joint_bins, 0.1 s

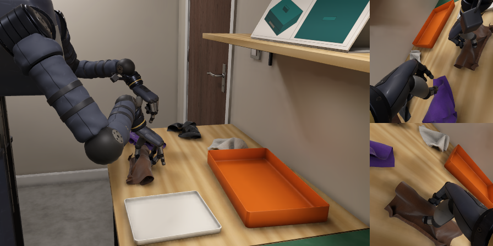R joints 33 18 -76 108 8 -91 76, 393 10 26, -14 0 -99, 99 3 -14, 24, tips 15 8 124, 21 47 125, 4 46 125, -13 47 122, -28 90 109. L joints 6 56 -26 129 47 -61 9, 406 207 122, 0 0 -100, -79 62 0, 11, tips 15 -28 124, 16 -65 125, 6 -43 74, -10 -40 66, -22 -39 59. Torso joints 773. Base. Camera 265 -1173 520, 20 94 -28, 98 -20 2

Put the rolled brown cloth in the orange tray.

131 128 126 129 130 127 130 21 128 129 128 128 128 128 128 128 128 128 128 128 128 128 128 128 128 128 128 128 128 128 29 128 128 128 128 128 128 128 128 128 128 128 128 128 128 128 128 128 128 128
